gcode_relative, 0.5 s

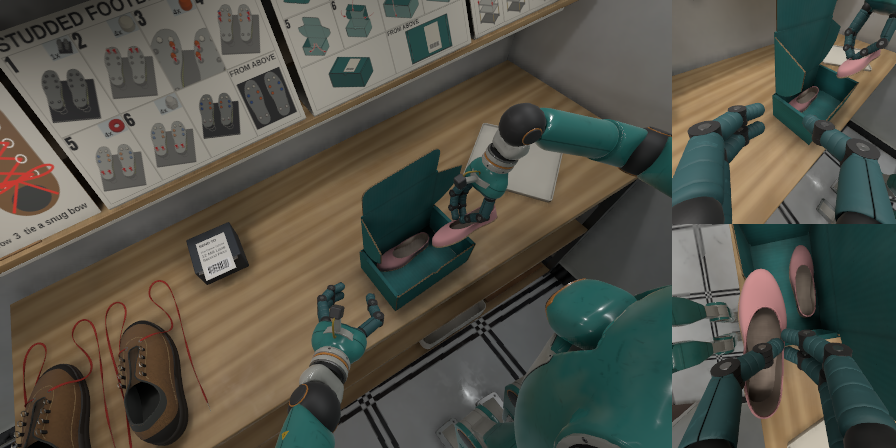R 437 -28 961, 1 30 -95, 100 -7 -1, 0, tips 0 -9 144, 12 5 145, -12 4 146. L 392 276 990, 63 -63 -46, -71 -71 1, 42, tips 0 30 145, 12 -29 147, -12 -29 147. Base. Camera 163 376 1636, 51 -20 -84, -50 -86 -10

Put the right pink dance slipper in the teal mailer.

T1 G91 G1 X10.4 Y90.7 Z-8.4 A-0.2 B-0.2 C1.5 S0.0
T2 G91 G1 X0.0 Y0.0 Z0.0 A0.0 B0.0 C0.0 S42.4
